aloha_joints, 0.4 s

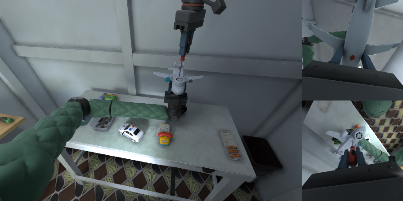R joints 138 30 -114 112 128 -79 11, 624 -31 541, 2 1 -100, -85 53 -1, 22. L joints 66 27 -92 106 -115 -97 99, 649 -28 395, -1 0 100, 0 100 0, 51. Torso joints 665. Base. Head 9 39. Camera 148 13 685, 76 13 -64, 16 -99 0
[1.160, 0.469, -1.609, 1.844, -2.003, -1.688, 1.734, 0.47, 2.417, 0.531, -1.988, 1.957, 2.234, -1.374, 0.198, 0.20, 0.665, 0.000, 0.000, 0.000, 0.164, 0.681]

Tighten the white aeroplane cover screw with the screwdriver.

[1.161, 0.470, -1.606, 1.848, -1.995, -1.683, 1.733, 0.38, 2.561, 0.452, -2.168, 1.957, 2.360, -1.257, 1.048, 0.00, 0.665, 0.000, 0.000, 0.000, 0.165, 0.680]
